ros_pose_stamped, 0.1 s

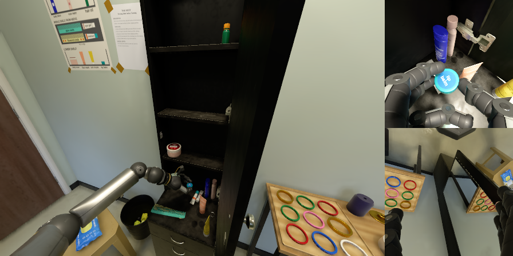R 279 -242 625, 21 31 -93, -44 87 20, 126, tips 0 -75 145, 23 74 147, 0 74 147, -23 74 147. L 646 209 192, 49 -56 -67, -75 -66 0, 28, tips 0 21 144, 23 -15 146, 0 -26 149, -23 21 106. Base. Head 17 25. Camera 141 27 815, 86 27 -43, 30 -95 0
right_pose: {position: {x: 0.2793, y: -0.2416, z: 0.6253}, orientation: {x: -0.212, y: 0.958, z: 0.133, w: 0.139}}
right_gripper: {position: 0.1261}
right_thumb: {thumb_x: 0.0000, thumb_y: -0.0753, thumb_z: 0.1451}
right_index: {index_x: 0.0230, index_y: 0.0736, index_z: 0.1467}
right_middle: {middle_x: 0.0000, middle_y: 0.0736, middle_z: 0.1467}
right_ring: {ring_x: -0.0230, ring_y: 0.0736, ring_z: 0.1467}
left_pose: {position: {x: 0.6458, y: 0.2087, z: 0.1917}, orientation: {x: 0.832, y: -0.375, z: 0.372, w: 0.170}}
left_gripper: {position: 0.0285}
left_thumb: {thumb_x: 0.0000, thumb_y: 0.0206, thumb_z: 0.1438}
left_index: {index_x: 0.0230, index_y: -0.0146, index_z: 0.1462}
left_middle: {middle_x: 0.0000, middle_y: -0.0255, middle_z: 0.1494}
left_ring: {ring_x: -0.0230, ring_y: 0.0208, ring_z: 0.1063}
base: {forward: 0.0000, left: 0.0000, turn_left: 0.000}
head: {pan: 0.302, tilt: 0.437}

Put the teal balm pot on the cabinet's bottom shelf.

right_pose: {position: {x: 0.2788, y: -0.2416, z: 0.6256}, orientation: {x: -0.212, y: 0.958, z: 0.134, w: 0.140}}
left_pose: {position: {x: 0.6450, y: 0.1873, z: 0.2417}, orientation: {x: 0.829, y: -0.379, z: 0.372, w: 0.173}}
left_gripper: {position: 0.0139}
left_thumb: {thumb_x: 0.0000, thumb_y: 0.0130, thumb_z: 0.1413}
left_index: {index_x: 0.0230, index_y: -0.0145, index_z: 0.1463}
left_middle: {middle_x: 0.0000, middle_y: -0.0156, middle_z: 0.1469}
left_ring: {ring_x: -0.0230, ring_y: 0.0207, ring_z: 0.1068}
